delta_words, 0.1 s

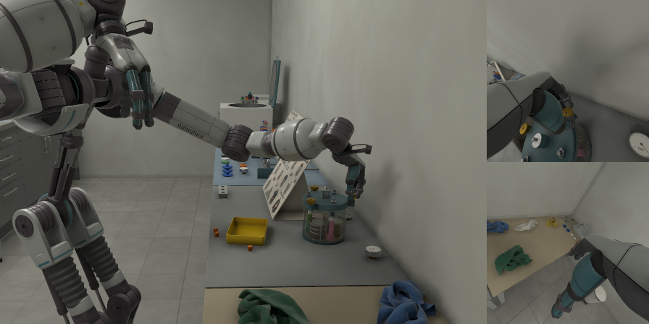R -230 120 900, 0 100 1, 51 1 -86, 119, tips 21 -14 152, 30 130 154, 6 130 155. L 380 449 1387, 1 100 -1, -55 0 -84, 19, tips 22 -38 153, 33 -76 153, 9 -79 154. Base. Camera 1417, 0 24 97, 100 -1 0

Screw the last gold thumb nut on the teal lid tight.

R left 1 up 1 away 2 tipaway 0t500500500i500500500m500500500 L left 1 away 2 cw 22 close 16t501487496i500504499m500505498
